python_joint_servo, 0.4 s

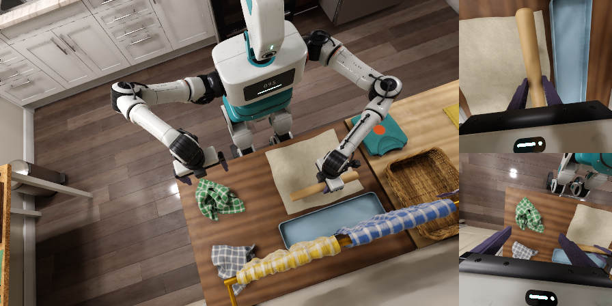R joints -16 129 37 100 -50 96 -149, 383 -334 1151, 0 0 -100, 0 100 0, 128. L joints 94 23 -99 85 88 -79 -29, 534 91 893, 13 0 -99, 99 -3 13, 37. Torso joints 346. Base. Camera 662 -225 1976, -37 -1 -93, 33 93 -14
right.servo_j([-0.275, 2.255, 0.640, 1.754, -0.871, 1.684, -2.598])
right.gripper.move(0.128)
left.servo_j([1.635, 0.403, -1.726, 1.489, 1.530, -1.384, -0.505])
left.gripper.move(0.037)
torso.move(0.346)
base.move(0.000, 0.000, 0.000)

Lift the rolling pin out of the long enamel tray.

right.servo_j([-0.274, 2.256, 0.641, 1.753, -0.871, 1.685, -2.598])
left.servo_j([1.643, 0.502, -1.749, 1.741, 1.549, -1.395, -0.358])
left.gripper.move(0.030)
